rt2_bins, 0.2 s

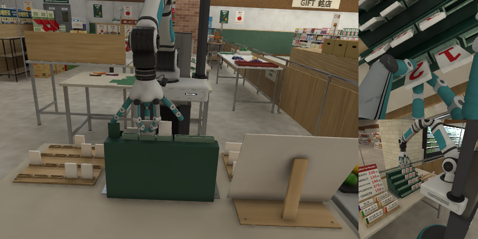R 632 -17 235, -4 3 -100, 99 12 -4, 18, tips 0 -17 146, 106 -35 134, 9 14 147, -10 14 147, -106 -34 136. Base. Camera 1388 75 531, -94 1 -34, -1 100 4

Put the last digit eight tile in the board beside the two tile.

0 128 128 145 128 128 128 225 128 128 128 131 127 126 128 128 128 128 128 128 128 128 129 128 128 128
